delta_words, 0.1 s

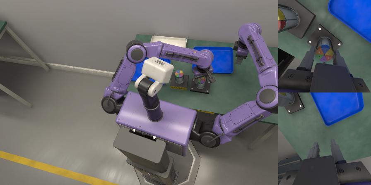R 346 1065 692, 0 100 0, 40 0 91, 34. L 151 1168 643, -1 100 0, 98 1 22, 51. Base. Camera 1257, -16 88 45, 98 17 0

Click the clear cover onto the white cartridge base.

R right 0 L down 14 close 6 B500500500
